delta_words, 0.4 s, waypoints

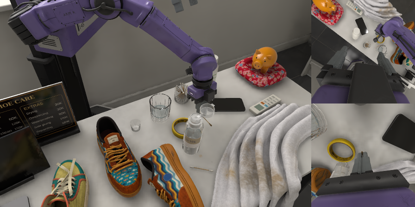R 168 664 615, 9 99 -14, 83 1 56, 4. L 108 365 855, 34 87 -37, -57 -12 -82, 94. Camera 721, 0 71 71, 100 0 0

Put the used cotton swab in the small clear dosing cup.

R left 87 up 68 away 20 tipaway 23 ccw 4 tipleft 18 close 4 L near 1 tipaway 0
